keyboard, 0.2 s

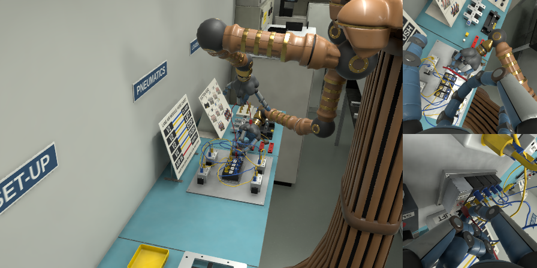R 220 974 1773, -54 57 -62, -39 -82 -42, 0, tips 0 32 135, 11 -1 179, 0 -24 86, -16 1 181. L 234 668 1740, 15 83 53, 49 -53 70, 0, tips 0 7 165, 116 0 177, 0 -7 164, -123 0 175. Base. Camera 1071, 1 44 90, 100 -2 0

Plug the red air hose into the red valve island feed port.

R> a1 f4 L> d1 f4 w1
